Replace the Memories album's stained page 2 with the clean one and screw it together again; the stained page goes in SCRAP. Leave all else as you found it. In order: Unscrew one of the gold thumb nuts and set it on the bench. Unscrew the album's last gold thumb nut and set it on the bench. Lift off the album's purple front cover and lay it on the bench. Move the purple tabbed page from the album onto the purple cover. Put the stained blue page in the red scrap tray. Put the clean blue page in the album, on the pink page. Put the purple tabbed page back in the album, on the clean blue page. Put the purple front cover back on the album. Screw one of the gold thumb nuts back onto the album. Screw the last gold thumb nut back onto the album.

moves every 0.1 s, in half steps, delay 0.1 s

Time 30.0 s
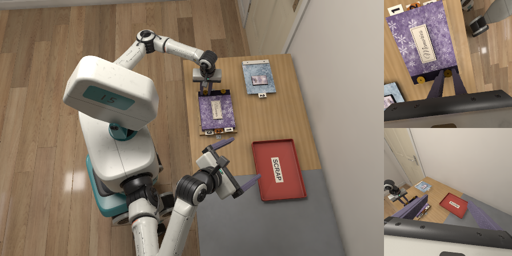C565 R542732333562558552556513418128e475731238 L518835455500600500402500482025e451777486

L500500500500392500500
L500500500500392500500e498502501
L500500500500394500500
L500500500500394500500
L500500500499392498500
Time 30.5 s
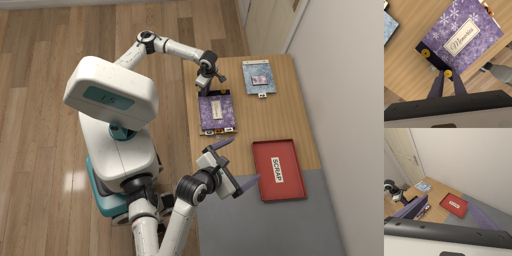C565 R542732333562558552556513418128e475731238 L518835455500600500465500407025e451779485

L500500500500392500500
L500500500500392500500
L500500500500392500500
L500500500500394500500
L500500500500394500500
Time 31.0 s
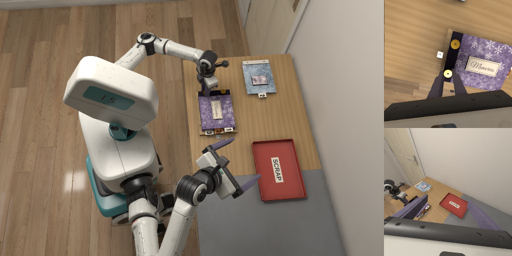C565 R542732333562558552556513418128e475731238 L518835455500600500562500421025e451781485

L500500500500392500500
L500500500500392500500
L500500500500394500500
L500500500500394500500e500502500
L500500500500392500500
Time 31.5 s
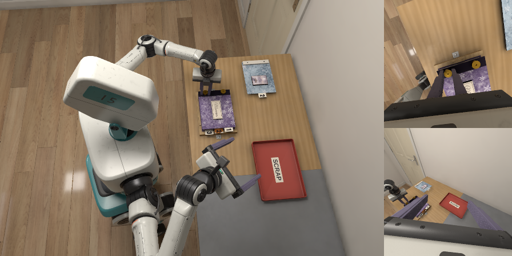C565 R542732333562558552556513418128e475731238 L518835455500600500599500512025e451783484

L500500500500392500500
L500500500500400500510
L500500500500438500500
hold
L500500500500498500500
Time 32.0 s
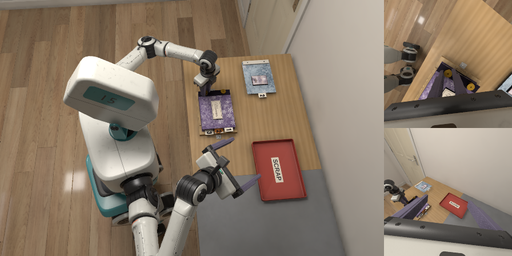C565 R542732333562558552556513418128e475731238 L518835455500600500569500573035e451784484

hold
hold
L500500500500508500500
L500500500500546500500
L500500500500586500500
L500500500500604500500
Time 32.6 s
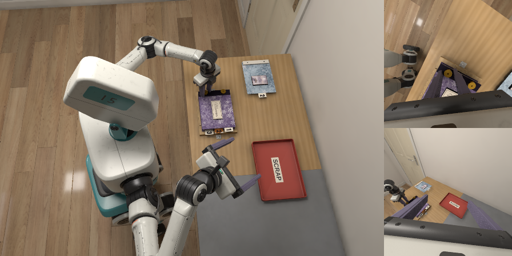C565 R542732333562558552556513418128e475731238 L518835455500600500584500554035e451784484

L500500500500606500500
L500500500500606500500
L500498500500608500500
L500500500500608500500
L500500500500606500500
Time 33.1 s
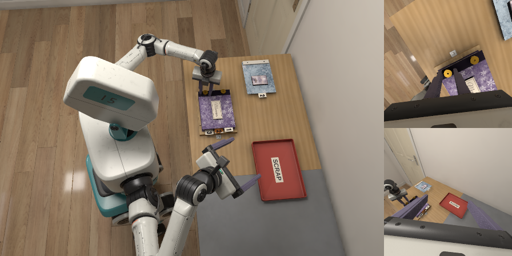C565 R542732333562558552556513418128e475731238 L518835455500600500590500456035e451781485

L500500500500606500500
L500500500500608500500
L500500500499608498500
L500500500499606498500
L500500500500606500500
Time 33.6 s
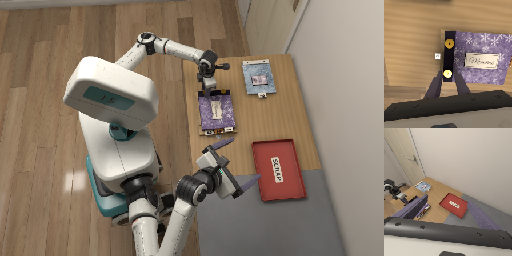C565 R542732333562558552556513418128e475731238 L518835455500600500509500400035e450779485

L500500500501608502500
L500500500500608500500
L500500500500606500500
L500500500500606500500
L500500500500608500500
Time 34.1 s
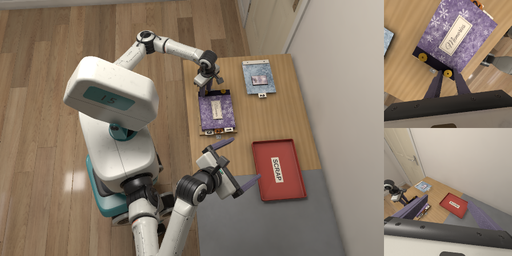C565 R542732333562558552556513418128e475731238 L518835455500600500419500441035e450778486

L500500500500608500500
L500500500500608500500
L500500500500606500500
L500500500500606500500
L500500500501608502500
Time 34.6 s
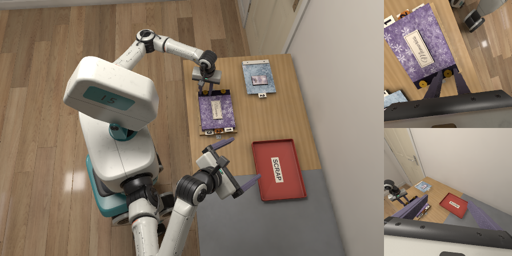C565 R542732333562558552556513418128e475731238 L518835455500600500408500539035e450776486

L500500500501608502500
L500500500500606500500
L500500500500606500500
L500500500500608500500
L500498500500600500500
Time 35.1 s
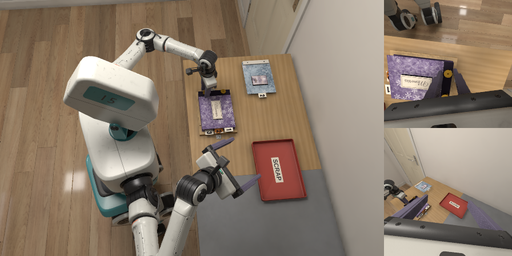C565 R542732333562558552556513418128e475731238 L518835455500600500486500599035e450775486

L500500500500562500500
L500500500
hold
L500500500500500500465
hold
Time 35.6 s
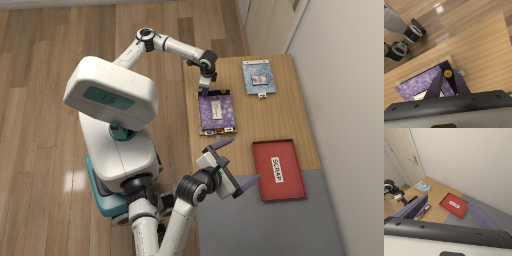C565 R542732333562558552556513418128e475731238 L518835455500600500523500597035e450775486

hold
hold
hold
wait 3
L500500500500454500500
L500500500500408500500e500500500
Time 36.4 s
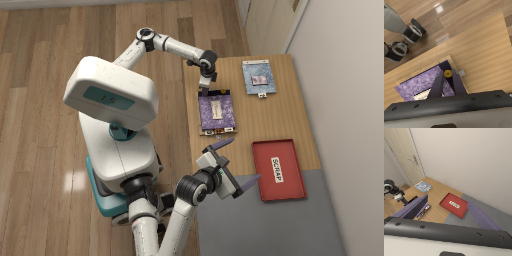C565 R542732333562558552556513418128e475731238 L518835455500600500509500600025e450775486

L500500500500394500500
L500500500500394500500
L500500500500392500500
L500500500500392500500
L500500500500394500500
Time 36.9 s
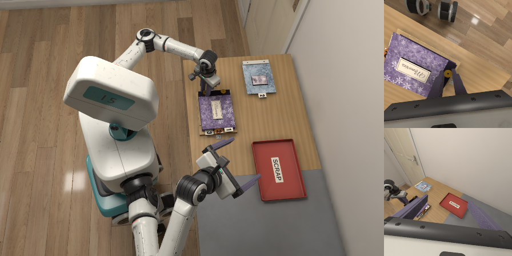C565 R542732333562558552556513418128e475731238 L518835455500600500420500560025e450776486

L500500500500394500500
L500500500500392500500
L500500500500392500500
L500500500500392500500
L500500500500392500500e498500501
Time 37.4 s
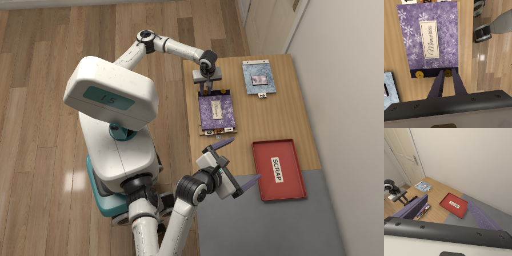C565 R542732333562558552556513418128e475731238 L518835455500600500407500462025e451778486

L500500500500394500500
L500500500500394500500
L500500500500392500500
L500500500500392500500
L500500500500392500500
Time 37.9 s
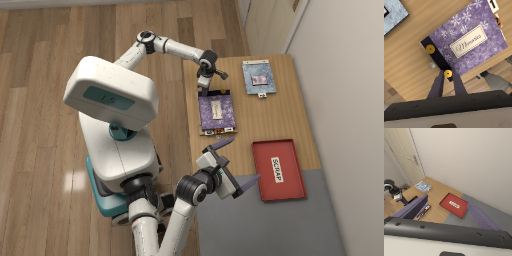C565 R542732333562558552556513418128e475731238 L518835455500600500485500401025e451779485

L500500500500392500500
L500500500500394500500
L500500500500394500500
L500500500500392500500
L500500500500392500500
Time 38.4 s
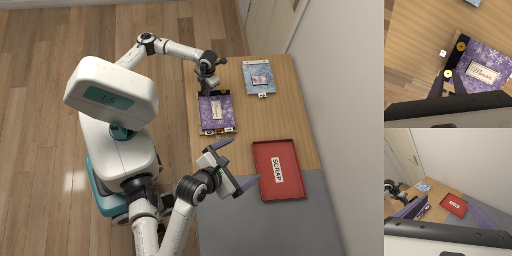C565 R542732333562558552556513418128e475731238 L518835455500600500577500436025e451781485

L500500500500392500500
L500500500500394500500
L500500500500394500500
L500500500500392500500
L500500500500392500500
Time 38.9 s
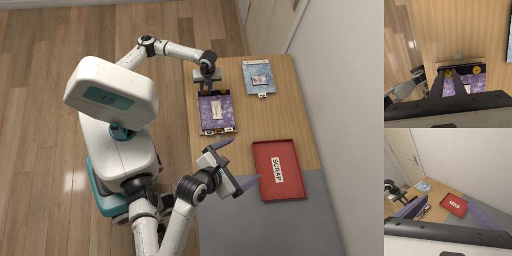C565 R542732333562558552556513418128e475731238 L518835455500600500595500533025e451784484

L500500500500400500510
L500500500500438500500
hold
L500500500500498500500
hold
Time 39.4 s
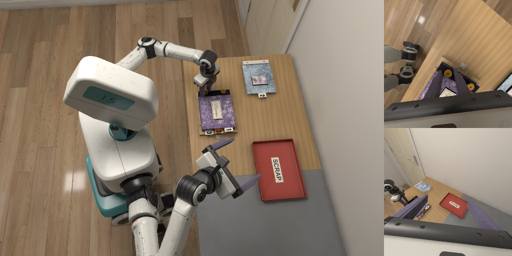C565 R542732333562558552556513418128e475731238 L518835455500600500569500573035e451785484

hold
L500500500500508500500
L500500500500546500500
L500500500500586500500
L500500500500604500500
L500500500500606500500
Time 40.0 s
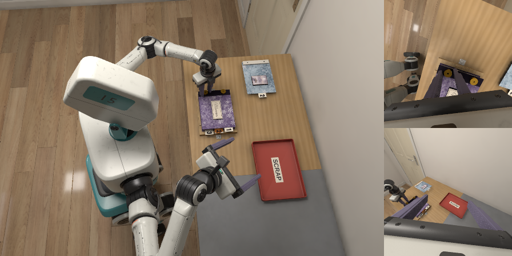C565 R542732333562558552556513418128e475731238 L518835455500600500593500536035e451784484

L500500500500606500500
L500500500500608500500
L500500500500608500500
L500500500500606500500
L500500500500606500500
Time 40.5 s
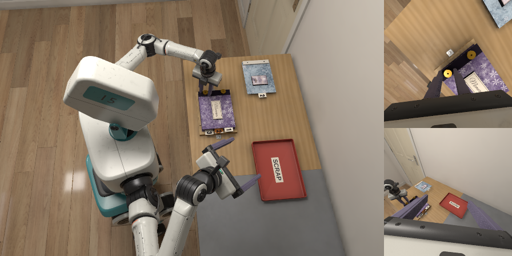C565 R542732333562558552556513418128e475731238 L518835455500600500579500439035e451781485

L500500500500608500500
L500500500500608500500
L500500500500606500500
L500500500500606500500
L500500500500608500500
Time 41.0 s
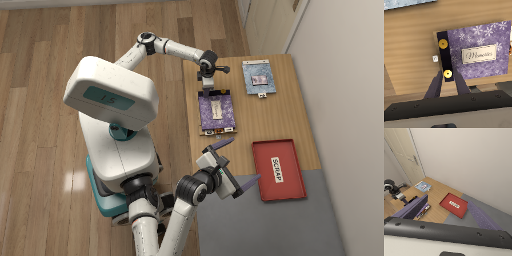C565 R542732333562558552556513418128e475731238 L518835455500600501489501401035e451779485

L500500500498608501500
L500500500498608501500
L500500500500606500500
L500500500500606500500
L500500500500608500500
